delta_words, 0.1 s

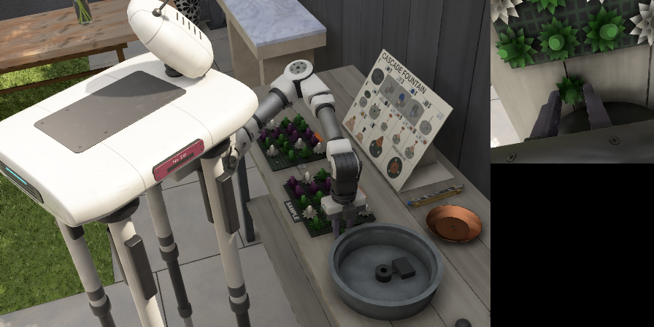R 159 1099 1116, -1 100 -1, 95 1 31, 30. Base. Camera 1959, -6 60 80, 99 10 0

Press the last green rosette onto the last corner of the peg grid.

R left 1 up 2 near 1 tipaway 0 close 30 B500500500
